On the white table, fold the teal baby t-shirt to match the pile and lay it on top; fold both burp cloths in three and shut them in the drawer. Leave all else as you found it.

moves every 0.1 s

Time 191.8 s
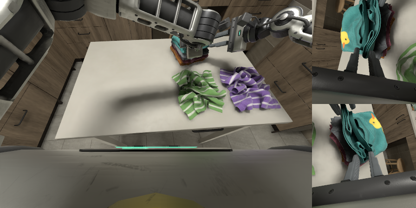C562 R563571368442559556497430571022e621529272 L536570360513566574514572432022e462510308 E500562

R510490489 L498488485
R509490488499500500500 L497490486499500500500
R508492488496501499500 L497493485495500499500
R506495487492502497500e503490495 L497494485492500499500
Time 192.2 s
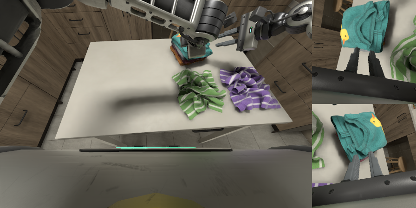C562 R566568363442561555497432573022e623527266 L535567354514569571515570430022e459506308 E500562

R505496486490503496500e503489496 L496495485490500499500
R506496485490504497503e502491495 L496496484490500498503e495498501
R506496485490504497500 L496496483490500498500e490497500
R505495484490503496500 L495495483490500498500e489496500
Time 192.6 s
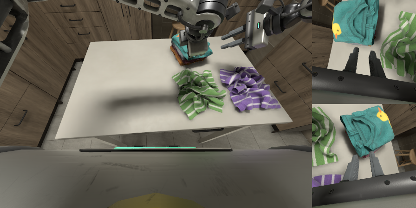C562 R569565356449573546498445584025e624523264 L533564346516579559517557419025e455504308 E500562

R505495483490503496500 L494495482490500498500e489496500
R505496482490503497500 L494496482490499498500
R506496481490503497500 L494496482490499498500
R505496481491503496500 L493497481490500498500
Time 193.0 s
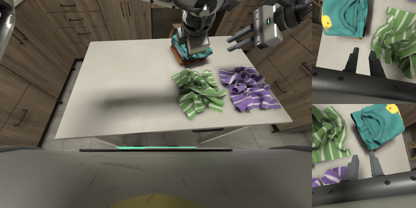C562 R571563348455581537500458591025e625521262 L530562338518587546519543412025e450503308 E500562

R504496480490503496500 L492497480491500499500
R504496479490503497503 L492497480491500499503
R505496478490503497500 L492497480490500498500
R505496478490503496500 L492497479490500498500
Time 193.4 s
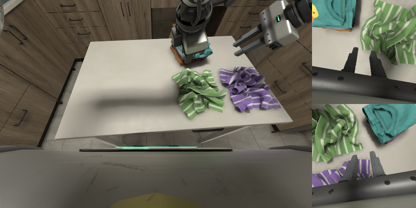C562 R573561338461588526502472596028e626520259 L526561329520592533520529406028e444503309 E500562

R504497477490503496500 L491497479490499498500
R504497476490503497500 L491497479490499498500
R504497475490503497500 L490498478490500498500
R503497475490503496500 L489498477490500499500
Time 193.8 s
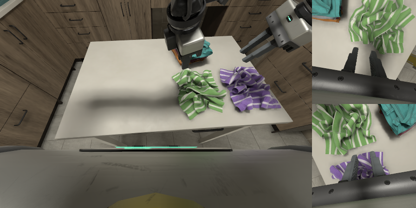C562 R575560327467593514506487599028e626520257 L522560319523596519521514403028e438504309 E500562

R503497474490503496500 L490498477490500499500
R503497473490503497503 L490499476490500498503
R503498472490503497500 L489500476490500498500
R502499474491503497500 L489500477491500498500
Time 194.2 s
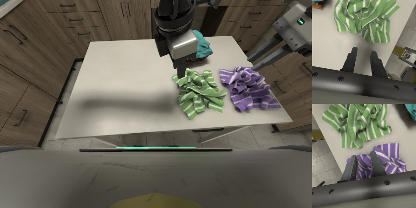C562 R576559315473596502511501599031e627520254 L517559309525597505521499402031e432506309 E500562

R502499484494502498500 L493500486494500499500
hold
R500500500 L500500500
hold
hold
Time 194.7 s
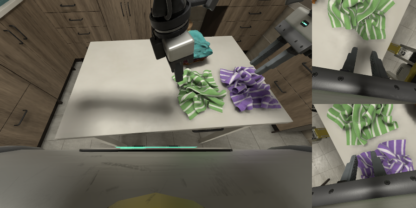C562 R577559313474597498512505599031e628520253 L516559306526597501521496402031e429507308 E500562

hold
hold
R500496500e500493500 L500496500e501493499
R500489500e500485500 L500488500e501485499
R500481500e500481500 L500481500e500481500
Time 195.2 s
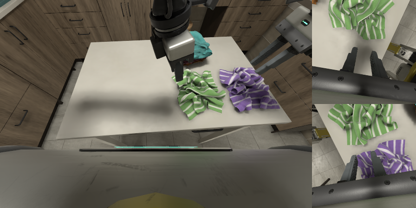C562 R577558313474597498512505599031e627519253 L516558306525597501521496402031e429506308 E500562

R500477500e500479501 L500476500e500478500
R500474500e500477501 L500474500e500477500
R500476500e500477501 L500476500e500477500
R500478500e500478500 L500479500e501478500
